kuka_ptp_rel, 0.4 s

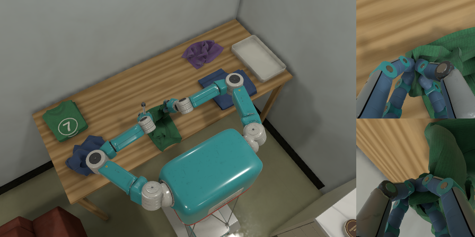R joints 80 39 -74 114 44 -78 -17, 510 -52 921, 63 18 -75, -35 93 -8, 3, tips 0 -5 123, 7 0 121, 0 11 118, -10 0 123. L joints 73 45 -66 118 -137 81 22, 512 96 926, 63 -16 -76, 25 -88 40, 0, tips 0 7 124, 8 0 124, 0 -7 123, -11 0 120. Torso joints 389. Base. Camera -250 329 2351, 40 -24 -88, -52 -86 0

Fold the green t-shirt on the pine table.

R: PTP_REL {A1 -1.29, A2 -0.38, A3 -2.25, A4 5.22, A5 -3.85, A6 -2.28, A7 1.87}
R: GRIP(0.0)
L: PTP_REL {A1 -3.37, A2 0.33, A3 -0.39, A4 6.01, A5 -3.63, A6 2.63, A7 6.46}
L: GRIP(0.0)
